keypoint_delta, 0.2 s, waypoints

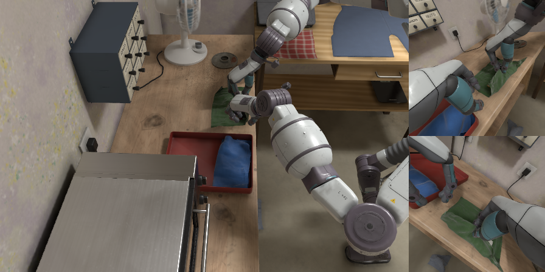R 109 985 1107, 6 99 -9, -100 5 -8, 0, tips 20 51 154, 32 63 155, 6 63 155. L 109 960 958, 7 97 24, 84 8 -54, 30, tips 21 -32 153, 30 -83 155, 6 -83 154. Base. Camera 1855, -3 74 67, 100 4 0

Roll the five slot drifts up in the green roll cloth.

R492502501512498500512500499t504525491i497483493m501493496 L500500500504500498496499503t500500500i500500500m500500500 B500500500
